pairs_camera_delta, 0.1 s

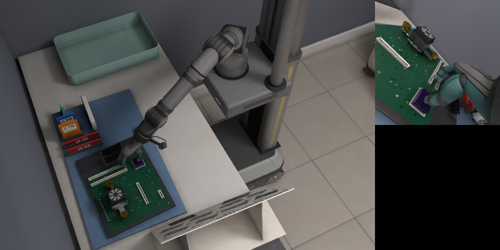R -206 134 1555, -6 62 78, -89 33 -33, 43, tips 13 11 105, 20 67 105, 6 67 105. Base. Camera 1398, -2 -58 -81

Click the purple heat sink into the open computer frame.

position x=-1 y=+2 z=+3 rotation rx=-0.2 ry=-0.5 rz=+0.4 grip=-4 thumb thumb_x=+1 thumb_y=+4 thumb_z=+0 index index_x=+0 index_y=+0 index_z=+0 middle middle_x=+0 middle_y=+0 middle_z=+0 | base forward=+0 left=+0 turn_left=+0.0
